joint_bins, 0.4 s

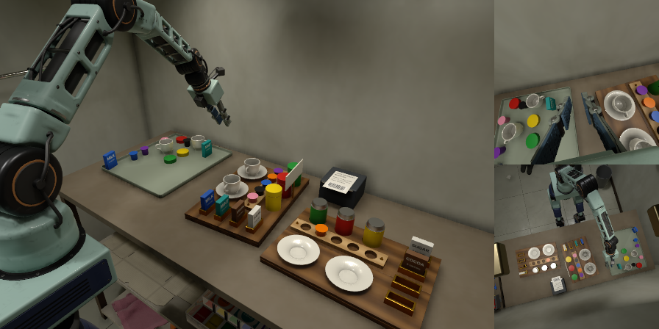R joints -15 46 2 78 -20 25 28, 751 179 985, 55 4 -84, 7 -100 0, 26. Torso joints 386. Base. Camera -110 -559 1424, 71 52 -49, 58 -81 -1

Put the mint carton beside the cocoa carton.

98 163 118 77 127 146 148 48 128 128 128 128
